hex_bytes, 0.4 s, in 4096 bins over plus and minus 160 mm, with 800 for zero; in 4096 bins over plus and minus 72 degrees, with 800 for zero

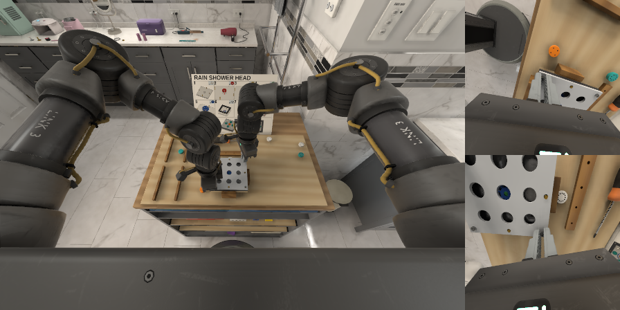R 52 558 383, -1 100 0, -30 0 96, 8. L -79 557 254, 0 100 0, -12 0 99, 8. Base. Head 0 54. Camera 647, 0 81 58, 100 0 0

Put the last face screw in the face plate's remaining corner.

8057F8801803807CC3FFF8008008007FB800D4AFFF800800800800800
